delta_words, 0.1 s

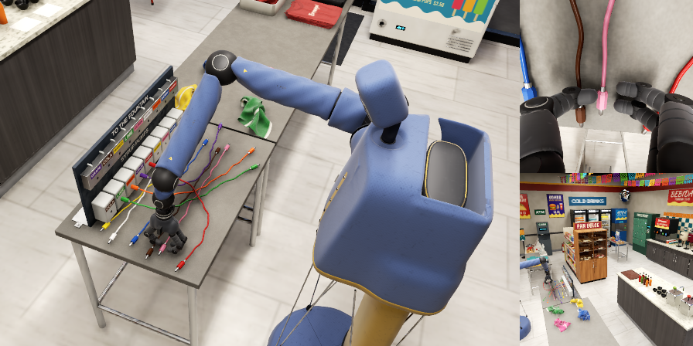R -245 1538 1108, -2 100 -6, 96 0 -30, 25, tips 0 -25 158, 15 23 160, -15 23 160. Base. Camera 1547, 5 71 71, 100 -8 0

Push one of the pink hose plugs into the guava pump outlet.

R right 0 tipaway 0 close 1t500499500i500500499m500501500 B500500500
